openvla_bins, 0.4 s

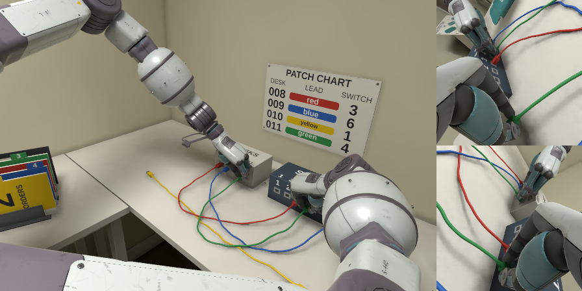R 268 182 886, 22 65 73, -70 -42 59, 1, tips 21 42 153, 25 71 155, 9 56 78. L 81 104 1043, 31 72 62, -73 -24 64, 0, tips 21 -43 153, 25 -73 154, 9 -56 79. Base. Camera 611, 1 -90 -44

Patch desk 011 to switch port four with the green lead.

135 126 137 128 128 128 0 129 138 123 130 118 122 128 128 128 136 126 137 128 128 128 0 130 117 122 130 138 122 128 128 128 128 128 128
